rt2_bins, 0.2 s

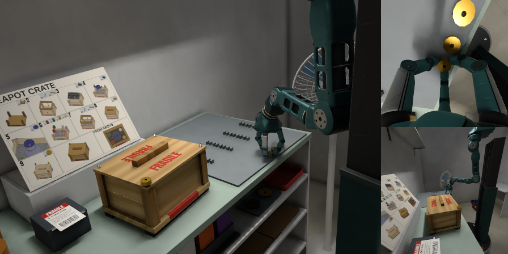R 349 -55 24, 0 0 -100, -100 -3 0, 24, tips 0 -20 153, 18 10 153, -18 10 153. Base. Camera -505 752 619, 81 -46 -37, -53 -84 -11

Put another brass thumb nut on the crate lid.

0 128 128 128 128 128 128 244 128 143 119 111 118 114 145 118 113 128 128 128
